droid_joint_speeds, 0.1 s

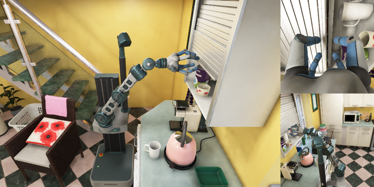R joints -12 -58 27 20 -26 38 -117, 295 616 1549, -2 100 4, -71 2 -71, 62, tips 0 -41 157, 40 0 157, 0 40 158, -40 0 158. Torso joints 590. Camera 1165 311 1862, -86 0 -52, 0 100 0

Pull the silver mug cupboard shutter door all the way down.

[-0.33, 0.37, -0.02, 0.00, -0.06, 0.00, 0.04, 0.61, 0.000, 0.000, 0.000, 0.000, 0.000, 0.000, 0.000, 0.000, 0.000, 0.000, 0.000, 0.000, 0.000]
